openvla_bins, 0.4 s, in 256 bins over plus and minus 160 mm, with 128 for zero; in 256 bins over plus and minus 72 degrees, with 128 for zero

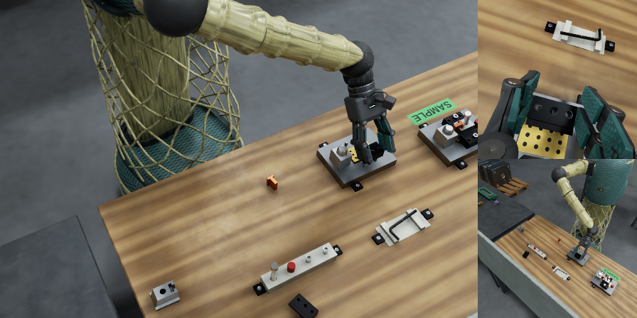R 336 -23 1325, 28 90 32, -89 37 -27, 55. Base. Camera 1123, 0 -61 -79

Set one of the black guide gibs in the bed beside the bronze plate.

128 129 129 128 127 128 104 128 128 128
